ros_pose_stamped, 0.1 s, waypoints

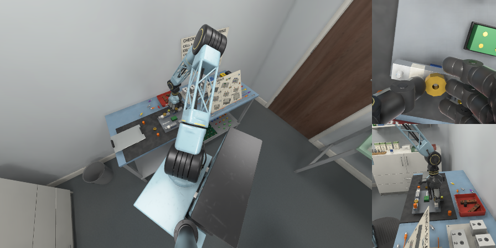R 452 -512 85, 0 0 -100, 34 94 0, 24, tips 0 -22 175, 30 18 176, 0 24 178, -30 18 177. Base. Camera -24 140 967, 28 -50 -82, -87 -49 0
pose: {position: {x: 0.4523, y: -0.5117, z: 0.0850}, orientation: {x: 0.171, y: 0.985, z: 0.001, w: 0.002}}
gripper: {position: 0.0235}
thumb: {thumb_x: 0.0000, thumb_y: -0.0225, thumb_z: 0.1748}
index: {index_x: 0.0303, index_y: 0.0182, index_z: 0.1763}
middle: {middle_x: 0.0000, middle_y: 0.0244, middle_z: 0.1782}
ring: {ring_x: -0.0303, ring_y: 0.0184, ring_z: 0.1768}
base: {forward: 0.0000, left: 0.0000, turn_left: 0.000}

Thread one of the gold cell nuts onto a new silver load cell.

pose: {position: {x: 0.4530, y: -0.5120, z: 0.0846}, orientation: {x: 0.475, y: 0.880, z: -0.001, w: 0.001}}
gripper: {position: 0.0085}
thumb: {thumb_x: 0.0000, thumb_y: -0.0184, thumb_z: 0.1731}
index: {index_x: 0.0303, index_y: 0.0181, index_z: 0.1763}
middle: {middle_x: 0.0000, middle_y: 0.0155, middle_z: 0.1759}
ring: {ring_x: -0.0303, ring_y: 0.0191, ring_z: 0.1769}
base: {forward: 0.0000, left: -0.0001, turn_left: 0.000}
